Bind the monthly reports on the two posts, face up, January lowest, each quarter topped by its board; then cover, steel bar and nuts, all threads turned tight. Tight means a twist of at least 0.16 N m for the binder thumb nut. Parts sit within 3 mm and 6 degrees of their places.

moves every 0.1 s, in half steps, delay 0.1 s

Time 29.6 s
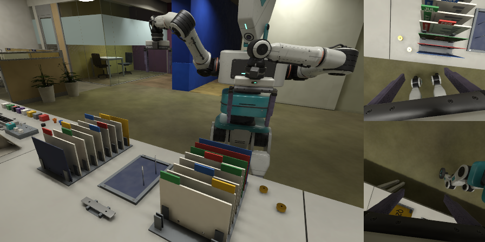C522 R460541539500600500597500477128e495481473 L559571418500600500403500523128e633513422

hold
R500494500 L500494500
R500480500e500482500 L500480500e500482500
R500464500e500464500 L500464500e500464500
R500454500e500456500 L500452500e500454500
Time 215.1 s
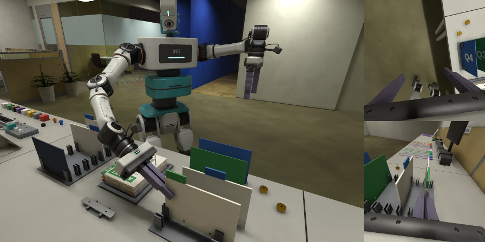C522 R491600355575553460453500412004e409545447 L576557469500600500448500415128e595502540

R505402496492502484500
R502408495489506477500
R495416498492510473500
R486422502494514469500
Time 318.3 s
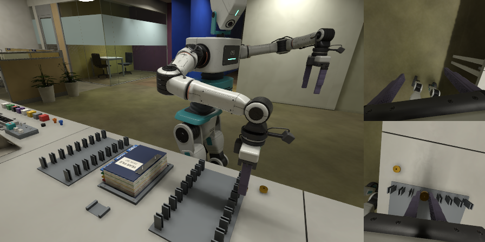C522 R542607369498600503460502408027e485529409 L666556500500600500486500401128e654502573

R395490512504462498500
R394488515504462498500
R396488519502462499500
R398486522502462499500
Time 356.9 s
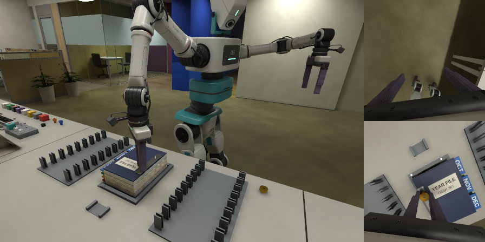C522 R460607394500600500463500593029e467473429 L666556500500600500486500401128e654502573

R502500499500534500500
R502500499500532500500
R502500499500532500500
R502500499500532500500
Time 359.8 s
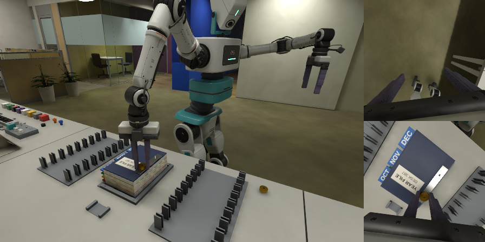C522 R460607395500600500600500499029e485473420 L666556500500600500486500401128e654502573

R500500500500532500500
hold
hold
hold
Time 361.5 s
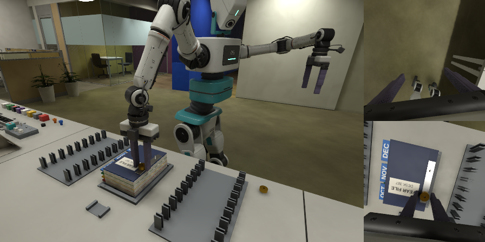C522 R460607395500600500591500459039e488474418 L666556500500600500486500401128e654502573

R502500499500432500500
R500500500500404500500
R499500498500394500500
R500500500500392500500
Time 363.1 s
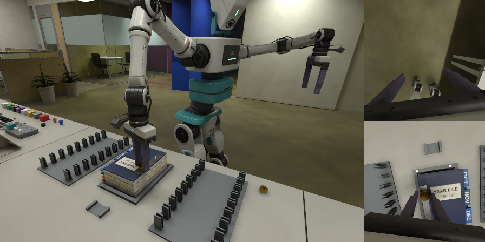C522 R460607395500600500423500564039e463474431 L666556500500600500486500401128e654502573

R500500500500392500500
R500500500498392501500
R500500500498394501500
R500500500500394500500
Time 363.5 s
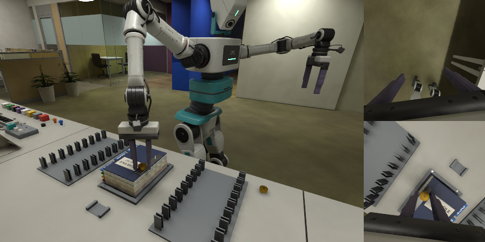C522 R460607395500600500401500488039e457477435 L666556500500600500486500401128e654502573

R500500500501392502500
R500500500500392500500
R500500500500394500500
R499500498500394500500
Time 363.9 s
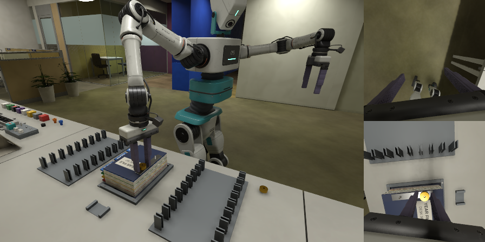C522 R460607395500600500440500420039e451480439 L666556500500600500486500401128e654502573

R500500500500392500500
R500500500500392500500
R500500500498392501500e479518517
R500500500498392501500
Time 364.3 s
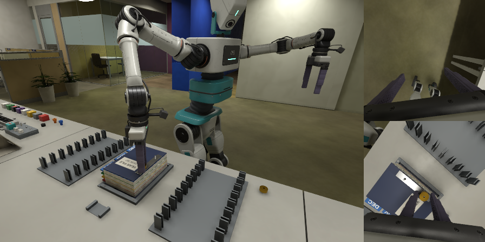C522 R460607394500600500517500401039e447483442 L666556500500600500486500401128e654502573

R500500500501394502500
R500500500501418502500
R500500500500460500500
hold
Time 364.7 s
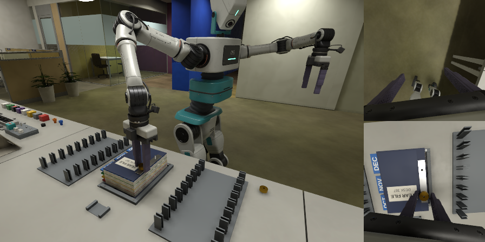C522 R460607394500600500579500439039e444487445 L666556500500600500486500401128e654502573

hold
R500500500500500500491
hold
hold
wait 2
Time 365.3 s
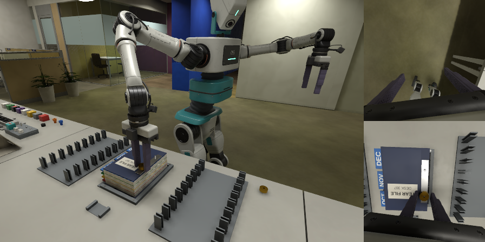C522 R460607395500600500582500443033e443487445 L666556500500600500486500401128e654502573

R500500500500500500491
hold
hold
R502500499500526500500
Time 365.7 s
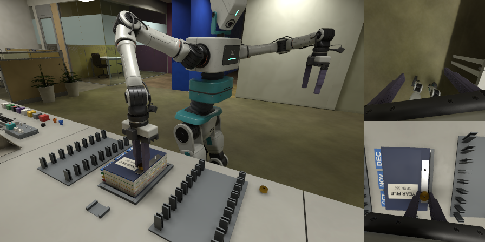C522 R460607395500600500582500443027e443487445 L666556500500600500486500401128e654502573

R502500499500570500491
R502500499500598500500
R500500500500608500500e511490490
R500500500500610500500
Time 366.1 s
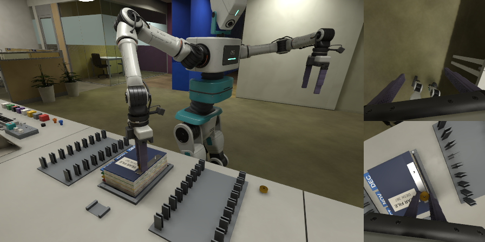C522 R460607395500600500541500409027e445485443 L666556500500600500486500401128e654502573

R500500500500610500500
R500500500499610498500
R500500500499610498500
R500500500499608498500
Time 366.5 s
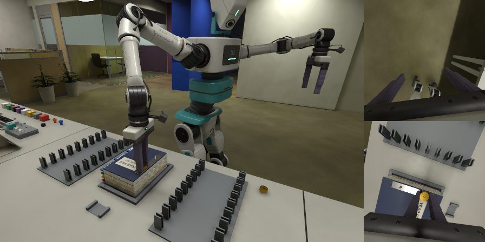C522 R460607394500600500460500408027e449482441 L666556500500600500486500401128e654502573

R500500500500608500500
R500500500500610500500
R500500500500610500500
R502500499499610498500
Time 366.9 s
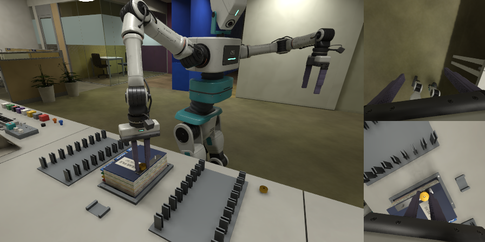C522 R460607394500600500406500467027e454478437 L666556500500600500486500401128e654502573

R502500499499610498500
R503500501501610497500
R503500501501608497500
R503500501500608500500
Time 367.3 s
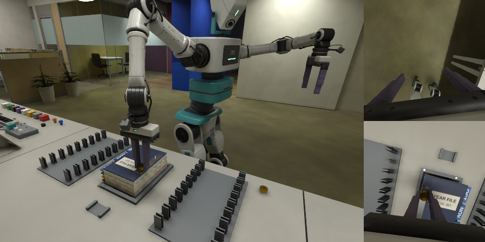C522 R460607394500600500412500548027e461475432 L666556500500600500486500401128e654502573

R503500501500610500500
R503500501499610498500
R503500501499608498500e523496487
R502500499499608498500
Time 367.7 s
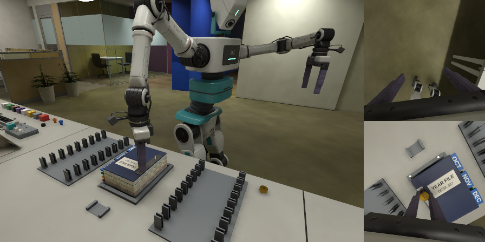C522 R460607394500600500475500597027e468473428 L666556500500600500486500401128e654502573

R502500499499610498500
R502500499499610498500
R502500499499608498500
R502500499499608498500
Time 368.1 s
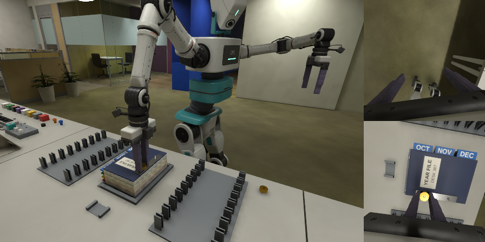C522 R460607395500600500554500584028e475473425 L666556500500600500486500401128e654502573

R500500500500488500491
hold
R500500500500474500500
hold
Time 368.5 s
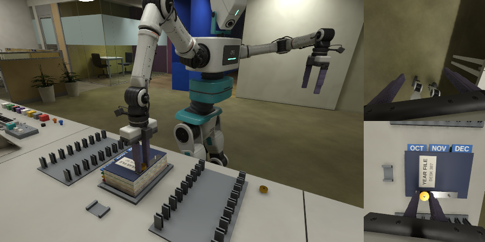C522 R460607394500600500557500582029e476472424 L666556500500600500486500401128e655502573

hold
R500500500500524500500
R500500500500544500500
R500500500500532500500
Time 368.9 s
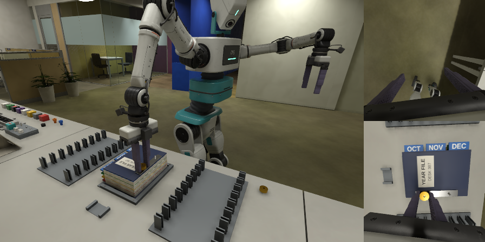C522 R460607394500600500566500575029e476473424 L666556500500600500486500401128e654502573

hold
hold
R500500500500524500500
R500500500500542500500
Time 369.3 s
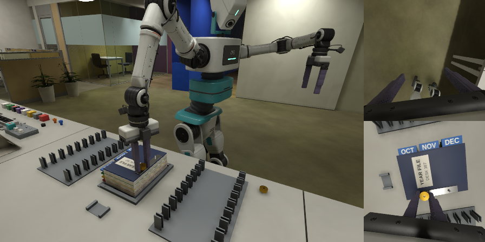C522 R460607394500600500574500567029e478473423 L666556500500600500486500401128e654502573

R500500500500530500500
R501500502500512500500
hold
hold
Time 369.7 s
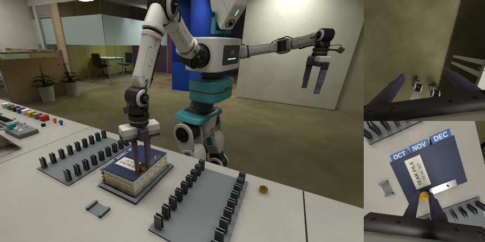C522 R460607394500600499585501552029e480473422 L666556500500600500486500401128e654502573

R501500502500524500500
R501500502500544500500
R501500502500532500500
hold
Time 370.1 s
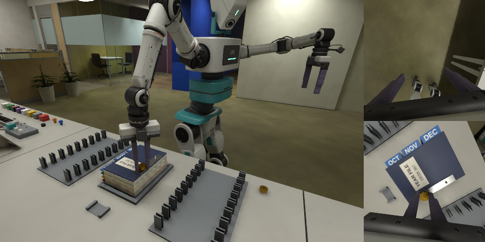C522 R460607395499600499594501535027e481473421 L666556500500600500486500401128e654502573

hold
R502500499501524497500
R502500499501544497500
R502500499500530500500
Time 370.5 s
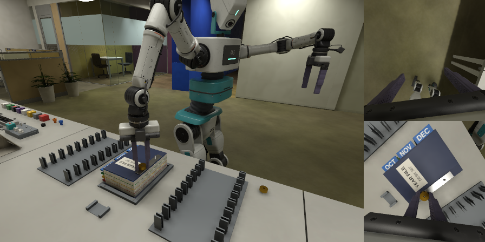C522 R460607394500600500598500522027e482473421 L666556500500600500486500401128e654502573

R501500502500514500500
R501500502
hold
R501500502500502500512
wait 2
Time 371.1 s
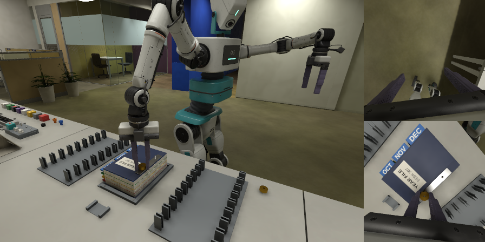C522 R460607394500600499599501514028e484473420 L666556500500600500486500401128e654502573

hold
R499498498500500500500
R499490498500486500500
R497482499500470500500
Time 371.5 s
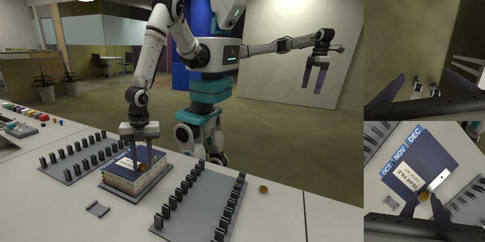C522 R460607395500600500599500513040e484473420 L666556500500600500486500401128e654502573

R500468500500462500500
R501458497497462499506
R510462484490466494500
R523476469483470488500
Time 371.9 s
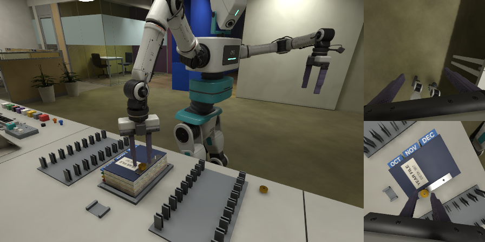C522 R460601394500600499593500538040e483468424 L666556500500600500486500401128e654502573

R536490463479476483500
R550502465475482481500
R565514469471484481500
R579522471469486481500
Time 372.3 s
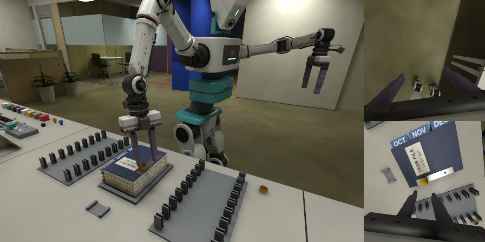C522 R468598387513598485584497555046e471466432 L666556500500600500486500401128e654502573

R591524472469486486500
R601524474467486491500
R606520476467486496500
R608514480470488501500e468564489
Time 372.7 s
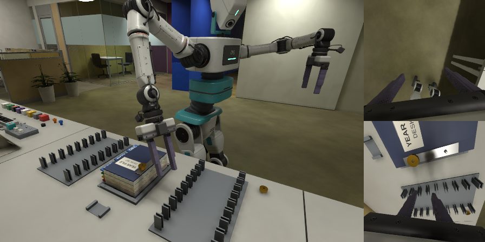C522 R487603381526590465577503564046e455476437 L666556500500600500486500401128e654502573

R607508482472488507500e497556466
R607504487476488509500e512552456
R605500492479488512500e523554451
R605498497484488512500
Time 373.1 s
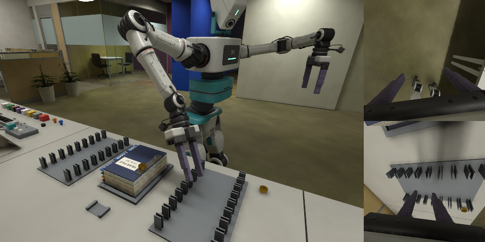C522 R511605378527582449570519569046e453489431 L666556500500600500486500401128e654502573

R605496501491486513500
R605496506499484516500
R601498512505482515500
R596502516511480515500
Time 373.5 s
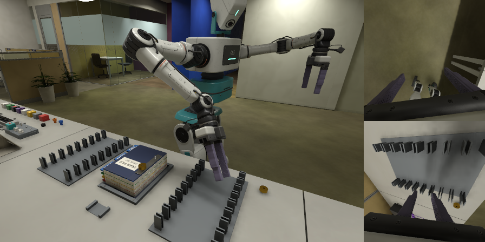C522 R531605378525580446561531573046e458504422 L666556500500600500486500401128e654502573

R592504516516480515500
R586508517521478517500
R577516517524478517500
R570524517524478517500
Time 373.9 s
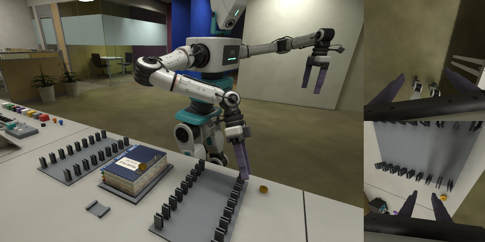C522 R554606382521589460544528586046e467526416 L666556500500600500486500401128e654502573

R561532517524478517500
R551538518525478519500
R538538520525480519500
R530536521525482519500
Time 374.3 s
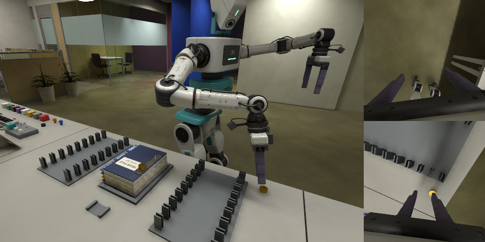C522 R567612386513597481525515596046e485542413 L666556500500600500486500401128e654502573

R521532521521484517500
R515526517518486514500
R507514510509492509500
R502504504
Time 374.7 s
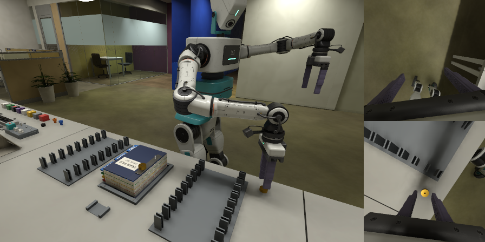C522 R573619390501600499512501599046e500548413 L666556500500600500486500401128e654502573

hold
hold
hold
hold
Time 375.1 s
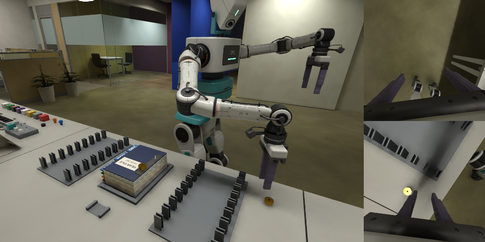C522 R573620391500600500511500599046e501548413 L666556500500600500486500401128e654502573

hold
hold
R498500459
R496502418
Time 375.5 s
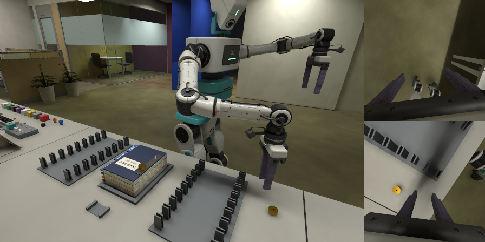C522 R573620391500600500511500599046e501548413 L666556500500600500486500401128e654502573

R496500409502500499500
R494500418
R494498432
R496498449
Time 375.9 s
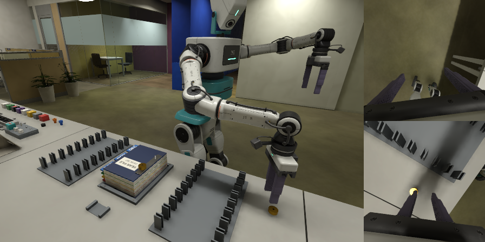C522 R572620373500600501511499599046e508546412 L666556500500600500486500401128e654502573

R500498471
hold
R499500498
hold
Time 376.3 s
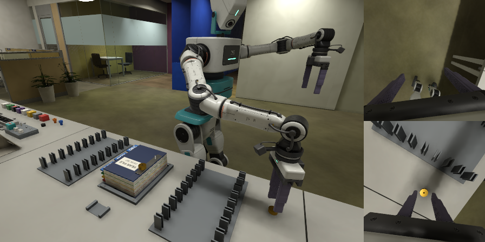C522 R571620366500600501511499599046e512545412 L666556500500600500486500401128e654502573

hold
hold
R502522499
R502540499
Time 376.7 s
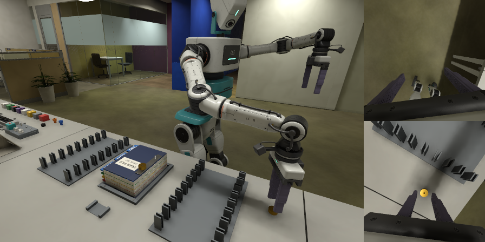C522 R571620366500600500511500599046e512545412 L666556500500600500486500401128e654502573

R503540501
R500528500
R500516500
hold
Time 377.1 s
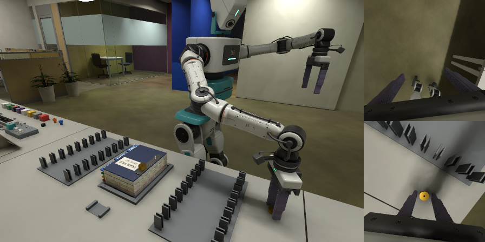C522 R571628366500600501511499599046e515548413 L666556500500600500486500401128e654502573

hold
R500498500498500501491
hold
R500500500500500500500
